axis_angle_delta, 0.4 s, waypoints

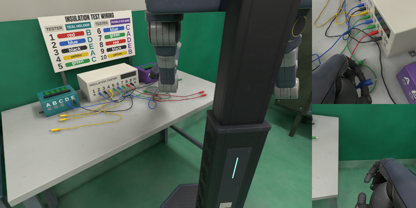R 443 -339 154, -4 40 -91, 100 9 0, 12, tips 17 28 106, 17 66 108, 6 43 74, -10 40 66, -21 39 59. L 536 226 77, 46 6 -88, 60 -76 26, 1, tips 18 -35 106, 19 -56 108, 7 -46 62, -10 -43 55, -22 -42 50. Base. Camera -599 273 532, 87 -3 -50, -6 -100 -3

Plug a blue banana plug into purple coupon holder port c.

right position: 0.0 -0.1 0.0; gripper: 1.2; index: 0.0 0.0 0.0; middle: 0.0 0.0 -0.1; ring: 0.0 0.0 0.0; little: 0.0 0.0 0.0
left position: 7.0 -4.6 -2.6; rotation: -0.41 -0.31 -0.86 4.4; gripper: 0.0; thumb: 0.3 -2.1 -1.3; index: 0.4 2.0 -1.5; middle: 0.0 0.0 0.0; ring: 0.0 0.0 0.1; little: 0.1 0.1 0.1
base: 0.0 0.0 0.0
